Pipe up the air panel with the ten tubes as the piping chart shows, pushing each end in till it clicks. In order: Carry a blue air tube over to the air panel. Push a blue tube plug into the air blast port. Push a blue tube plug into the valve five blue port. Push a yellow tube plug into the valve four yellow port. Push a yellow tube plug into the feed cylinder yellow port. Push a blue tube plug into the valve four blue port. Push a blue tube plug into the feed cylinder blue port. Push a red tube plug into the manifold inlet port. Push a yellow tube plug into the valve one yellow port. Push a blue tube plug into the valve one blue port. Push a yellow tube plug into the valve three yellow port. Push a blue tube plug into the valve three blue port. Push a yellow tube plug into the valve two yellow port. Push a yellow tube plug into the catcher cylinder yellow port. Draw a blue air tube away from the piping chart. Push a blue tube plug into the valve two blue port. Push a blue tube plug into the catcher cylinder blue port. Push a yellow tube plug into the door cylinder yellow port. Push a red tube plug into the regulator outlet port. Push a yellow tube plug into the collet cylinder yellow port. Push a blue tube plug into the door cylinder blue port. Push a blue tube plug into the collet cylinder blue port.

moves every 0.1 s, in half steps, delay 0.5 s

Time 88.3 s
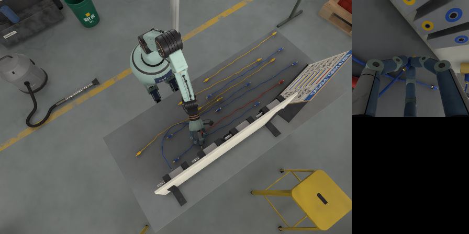C568 R508801327520559421423460450009t500486645i508505643m488508646e474690414

R500498500
R498490501492496496500t500503499i501500501
R498478501482492491500
R494472502477490489500
R492470503474488488500
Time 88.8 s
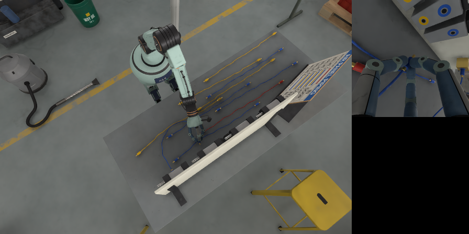C568 R506798330520559422423460450008t500486645i507504642m488508646e473687417

R488466502478484485500m502498499
R485462499484480484500t500503499i499499500m504497499
R482460496498478488500t500504499i498499499m505497498
R482460491511476496500t500505498i497498498m506496497
R486468486520478503500i496498498m506495497
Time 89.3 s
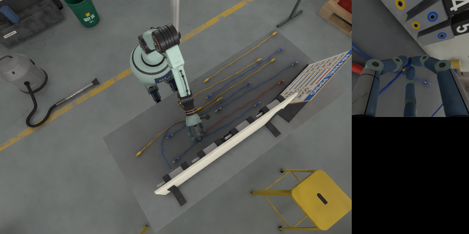C568 R506794330526549417424458451011t500486645i510506644m487508646e471686417

R493476479527482510500t500506497i496498498m507494496
R503486471527484512500t500505498i498499499m505494497
R510496467525486510500t500506497
R515506463515492507500t500504498m504494497
R520508466506498504500t500505497
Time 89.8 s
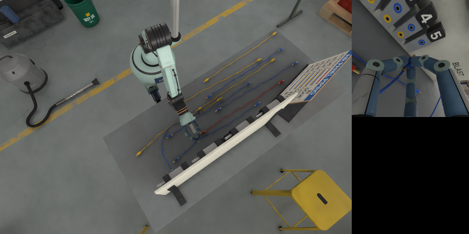C568 R502783329545539420429462441008t500487645i508504644m488509646e463682417

R516506479t500503498i503501501m502495498
R506502494t500501500i505502503m499497500
Ri504502502
Rt500502499
Rt500504499i499500500m503497499
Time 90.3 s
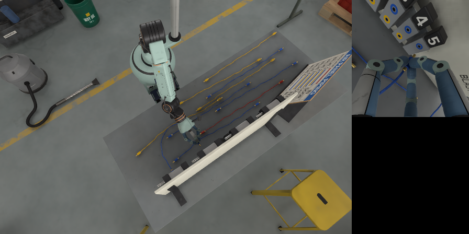C568 R503781322551558436440470426006t500488645i505503642m489509646e459681418

R502500499500498500500t500504498m504497498
R506498494500496500500
R508496487503494501500t500504498i498499499m505496497
R508498487m504495498
R507500489500498500500
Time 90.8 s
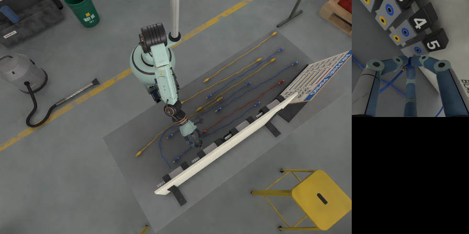C568 R505782319550558436440470425010t500487645i509505644m487509646e460682416

R504502492
R501502496
R501504497
R501502497
R501500497
